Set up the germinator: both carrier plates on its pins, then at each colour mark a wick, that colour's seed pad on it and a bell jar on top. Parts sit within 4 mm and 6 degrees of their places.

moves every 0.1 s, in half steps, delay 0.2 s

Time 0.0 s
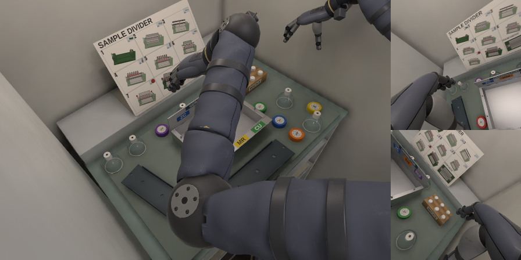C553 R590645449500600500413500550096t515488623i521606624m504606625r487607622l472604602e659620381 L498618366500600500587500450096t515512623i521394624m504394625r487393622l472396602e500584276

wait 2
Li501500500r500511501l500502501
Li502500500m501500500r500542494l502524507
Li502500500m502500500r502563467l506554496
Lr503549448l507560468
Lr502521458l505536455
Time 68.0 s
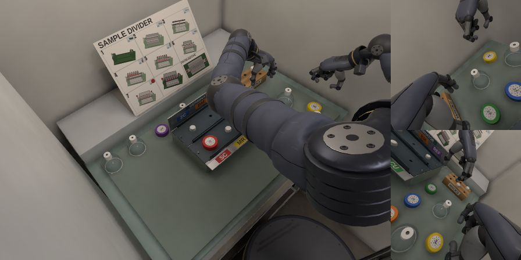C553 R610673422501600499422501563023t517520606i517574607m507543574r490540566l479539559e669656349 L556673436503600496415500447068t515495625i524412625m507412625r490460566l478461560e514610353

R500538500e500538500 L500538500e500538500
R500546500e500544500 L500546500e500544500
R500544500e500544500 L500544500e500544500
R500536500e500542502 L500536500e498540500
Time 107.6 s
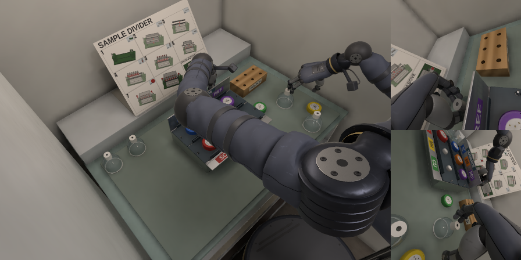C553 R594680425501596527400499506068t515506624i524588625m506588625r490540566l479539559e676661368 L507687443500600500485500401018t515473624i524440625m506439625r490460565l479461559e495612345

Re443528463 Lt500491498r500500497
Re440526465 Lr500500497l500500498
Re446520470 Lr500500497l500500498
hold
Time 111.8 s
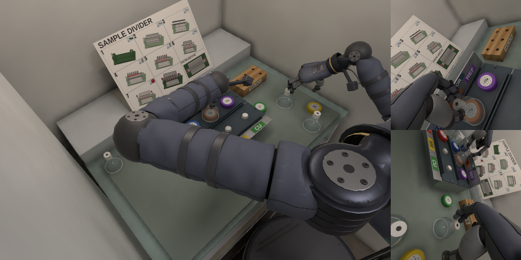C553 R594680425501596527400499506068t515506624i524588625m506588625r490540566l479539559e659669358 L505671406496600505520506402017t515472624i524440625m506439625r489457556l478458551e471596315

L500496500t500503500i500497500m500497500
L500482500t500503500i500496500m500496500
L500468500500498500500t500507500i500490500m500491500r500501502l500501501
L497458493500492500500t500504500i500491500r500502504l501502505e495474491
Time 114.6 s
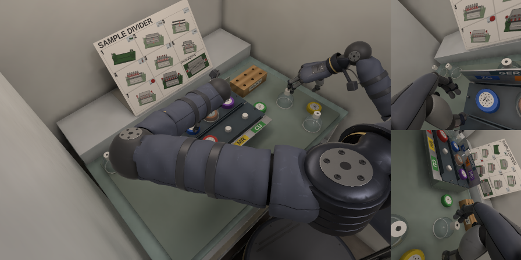C553 R594680425501596527400499506068t515506624i524588625m506588625r490540566l479539559e659669358 L485673378500600500599500486036t515479624i524428625m506428625r490460566l479461559e469600308

L502500502e502538486
Le505556480
Le509566477
Le513566478
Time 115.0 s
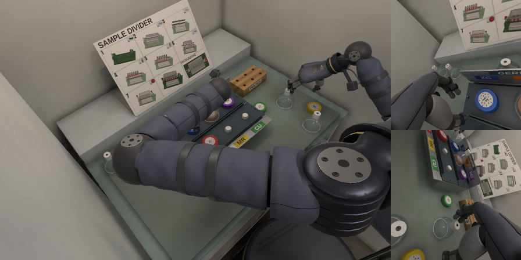C553 R594680425501596527400499506068t515506624i524588625m506588625r490540566l479539559e659669358 L485673378500600500599500485036t515479624i524428625m506428625r490460566l479461559e470607306

Le517566480
Le519562483
Le522562485
Le528564488
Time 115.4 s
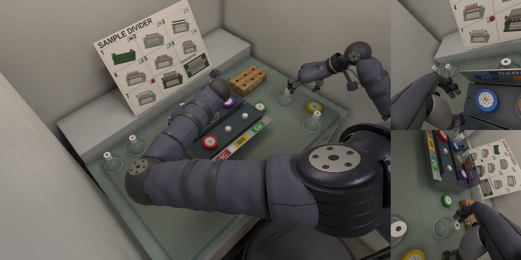C553 R594680425501596527400499506068t515506624i524588625m506588625r490540566l479539559e659669358 L485673378500600500599500486036t515479624i524428625m506428625r490460566l479461559e472618303

Le532564488
Le538564489
Le544564492
Le547562495
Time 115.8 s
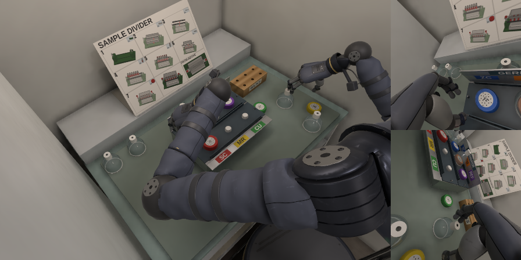C553 R594680425501596527400499506068t515506624i524588625m506588625r490540566l479539559e659669358 L485673378500600500599500486036t515479624i524428625m506428625r490460566l479461559e478632300

Le551562499
Le556560502
Le560556505
Le566552508
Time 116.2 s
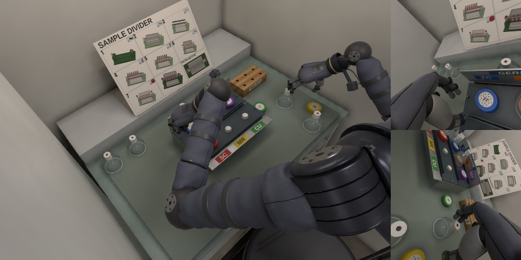C553 R594680425501596527400499506068t515506624i524588625m506588625r490540566l479539559e659669358 L485673378501600500599499486036t515479624i524428625m506428625r490460566l479461559e491648299

Le569550510
Le573546515
Le557532512
hold
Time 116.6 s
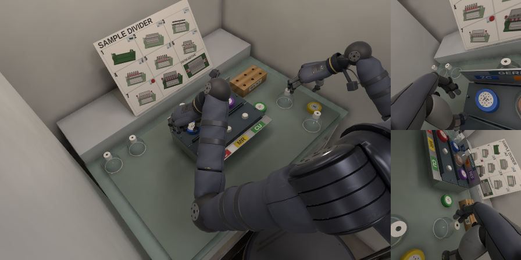C553 R594680425501596527400499506068t515506624i524588625m506588625r490540566l479539559e659669358 L485673378501600500599499486036t515479624i524428625m506428625r490460566l479461559e506659301

hold
hold
R500496500 L500498500
R500486500e500488500 L500486500e500488500
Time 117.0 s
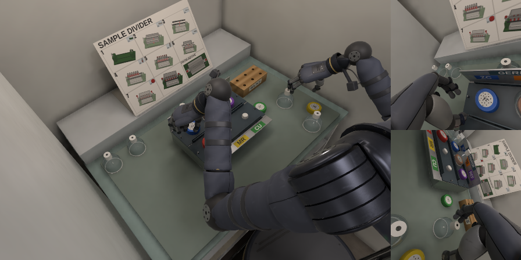C553 R594680425501596527400499506068t515506624i524588625m506588625r490540566l479539559e659669358 L485673378500600500599500486036t515479624i524428625m506428625r490460566l479461559e509661302

R500472500e500470500 L500470500e502472500
R500458500e500458500 L500456500e500460500
R500448498e499456504 L502448500e497456504
R500448500e499458504 L500450500e497456504
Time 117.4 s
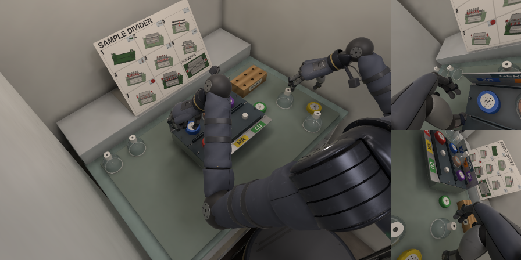C553 R594674425501596527400499506068t515506624i524588625m506588625r490540566l479539559e659664358 L485667378500600500599500486036t515479624i524428625m506428625r490460566l479461559e509655302

R500454500e500458502 L500456500e500458500
R500458500e500458500 L500458500e500458498
R500460500e500458500 L500460500e500458498
R500460500e500458498 L500460498e500460498
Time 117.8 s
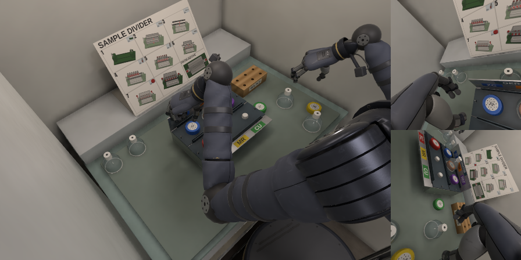C553 R594663425501596527400499506068t515506624i524588625m506588625r490540566l479539559e659654359 L485656378500600500599500486036t515479624i524428625m506428625r490460566l479461559e509646303

R500460500e500458498 L500460498e500460498
R500468500e503460494 L500466500e503460496
R500482500e503470492 L500482500e503472494
hold
